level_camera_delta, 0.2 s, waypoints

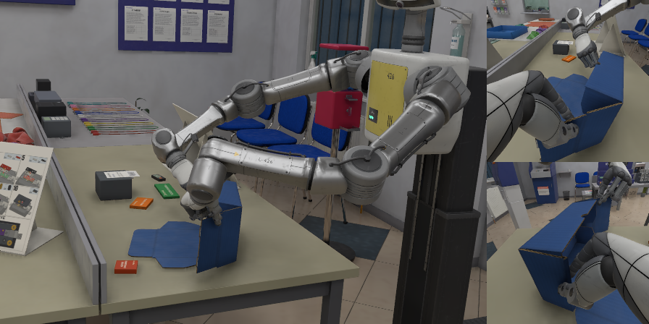R -70 568 1741, 60 79 10, 18 -1 -98, 0, tips 17 41 133, 18 59 134, 7 49 68, -11 47 60. L -49 522 1437, 39 81 43, 71 4 -71, 0, tips 16 -37 134, 19 -51 133, 7 -47 75, -11 -44 67. Base. Camera 667, 1 25 97, 100 -5 0

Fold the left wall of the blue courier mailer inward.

R500501500500500500500t505537479i507465479m500500500r500500500 L484500524500518498500t502482493i503513494m500500497r500499497 B500500500
